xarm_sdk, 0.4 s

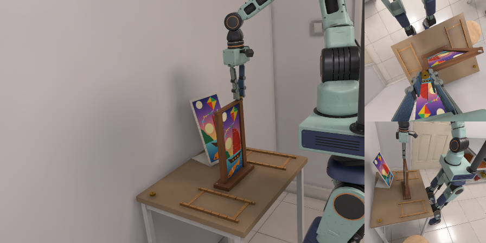R 429 -77 341, 0 0 -100, 14 99 0, 23. Base. Camera -257 1105 703, 61 -72 -32, -78 -61 -12
arm.set_servo_cartesian([429.3, -77.4, 341.0, -179.9, 0.1, 172.1])
arm.set_gripper_position(145)
base.move(0.0, 0.0, 0.0)

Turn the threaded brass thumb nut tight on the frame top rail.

arm.set_servo_cartesian([429.1, -78.2, 341.0, -180.0, 0.1, 143.6])
arm.set_gripper_position(2)
